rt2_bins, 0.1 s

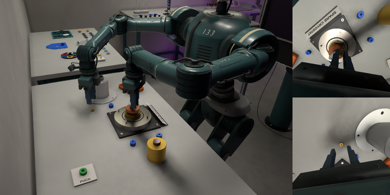R 536 -149 64, 0 1 -100, -56 -83 -1, 37. L 394 12 99, 0 0 -100, 72 69 0, 14. Base. Camera 676 739 593, -36 -78 -51, -91 40 2

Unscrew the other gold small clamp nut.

0 128 128 135 128 128 90 170 128 128 128 128 128 128 255 128 128 128
